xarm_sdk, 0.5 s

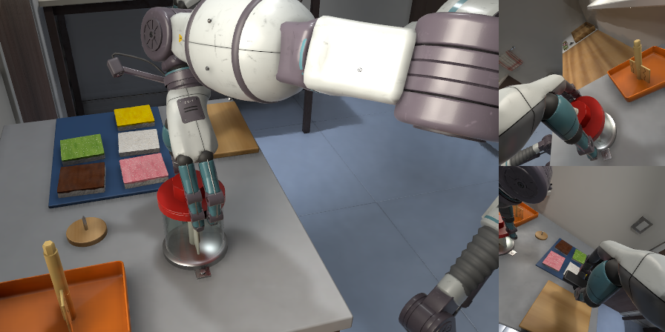R 456 -561 228, 0 -1 -100, 93 -38 0, 21, tips 21 36 153, 30 78 154, 6 78 154. L 659 -284 113, 0 0 -100, -26 -97 0, 108, tips 21 9 153, 30 -121 155, 6 -117 155. Base. Camera 966 285 599, -49 -67 -56, -80 60 0
right.set_servo_cartesian([455.6, -561.2, 227.6, -179.9, 0.5, 68.0])
right.set_gripper_position(153)
right.move_thumb(21.4, 36.3, 152.7)
right.move_index(29.7, 77.7, 153.9)
right.move_middle(5.8, 78.5, 154.1)
left.set_servo_cartesian([658.7, -284.0, 113.2, 179.8, -0.1, -15.2])
left.set_gripper_position(772)
left.move_thumb(21.0, 9.2, 153.2)
left.move_index(29.7, -121.2, 154.6)
left.move_middle(5.5, -117.3, 154.6)
base.move(0.0, 0.0, 0.0)

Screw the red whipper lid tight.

right.set_servo_cartesian([455.6, -561.0, 227.7, -179.9, 0.5, 68.0])
right.set_gripper_position(46)
right.move_thumb(22.0, 47.2, 149.8)
right.move_index(29.5, 70.6, 151.8)
right.move_middle(6.0, 75.2, 152.8)
left.set_servo_cartesian([658.6, -285.4, 113.1, 179.9, -0.3, -63.2])
left.set_gripper_position(622)
left.move_thumb(21.5, -20.8, 157.3)
left.move_index(29.7, -101.4, 156.7)
left.move_middle(6.3, -107.4, 154.7)
base.move(0.0, 0.1, 0.0)
